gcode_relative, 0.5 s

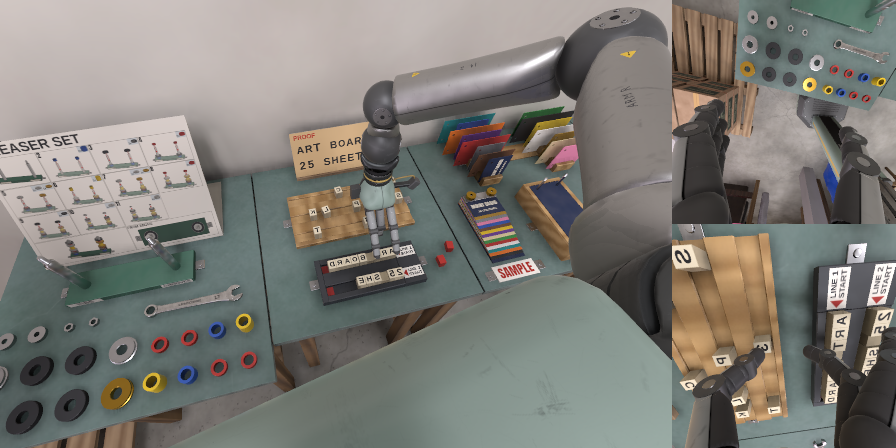R 478 -279 883, -8 1 -100, -98 16 8, 44, tips 0 -32 145, 23 102 129, 0 30 147, -23 102 129. L 347 444 1177, 0 0 -100, 0 -100 0, 126, tips 0 76 145, 23 -74 147, 0 -74 147, -23 -74 147. Base. Head -23 56. Camera 119 -27 1510, 51 -22 -83, -39 -92 0

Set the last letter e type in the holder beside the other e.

T1 G91 G1 X92.3 Y-63.9 Z-1.5 A0.0 B0.0 C0.0 S44.0
T2 G91 G1 X0.0 Y-0.3 Z0.1
